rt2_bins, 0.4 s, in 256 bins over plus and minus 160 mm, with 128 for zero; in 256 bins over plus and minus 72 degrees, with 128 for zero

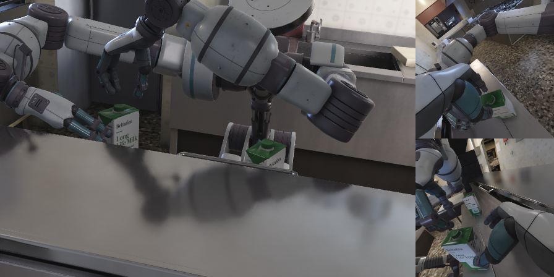R 635 -348 173, -64 45 -62, 57 82 0, 90, tips 21 3 154, 30 114 154, 6 113 154. L 560 -288 255, 0 0 -100, 20 98 0, 44, tips 22 -26 153, 30 -90 155, 6 -90 154. Camera 1692 130 689, -89 -16 -42, -21 97 8

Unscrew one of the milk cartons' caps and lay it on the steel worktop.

0 128 128 128 128 128 128 62 128 128 128 128 128 128 128 128 128 124 116 125 128 128 117 160 128 128 128 128 128 128 128 128 128
